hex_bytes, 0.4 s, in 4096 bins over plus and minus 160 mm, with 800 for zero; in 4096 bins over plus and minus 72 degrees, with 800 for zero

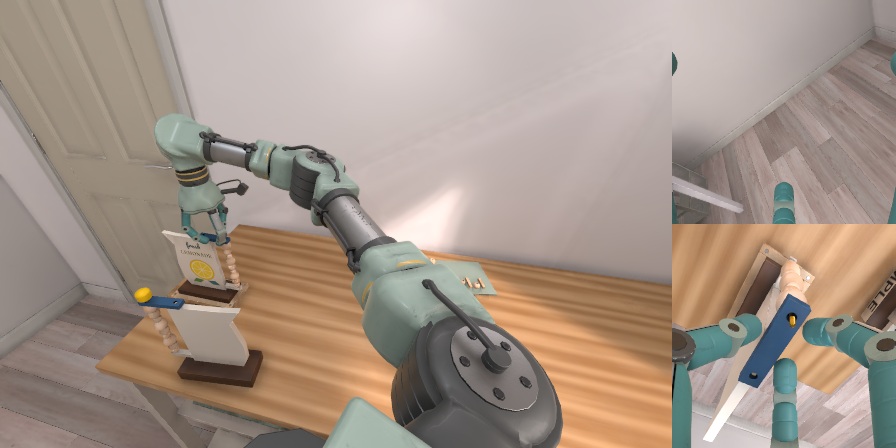R -296 369 509, 2 100 3, -21 3 -98, 31, tips 0 -26 146, 19 13 146, -19 12 145. L -566 138 -295, -83 25 50, 51 -4 86, 142, tips 0 82 147, 71 -41 147, -71 -41 147. Base. Head -56 33. Camera 1372, 0 54 84, 100 0 0

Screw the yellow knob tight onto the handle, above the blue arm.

89A7BB6717FF8017F9C0180080080080D7FC7FE7F4805801800800800800800800000800800800800800800800800800800800800800800
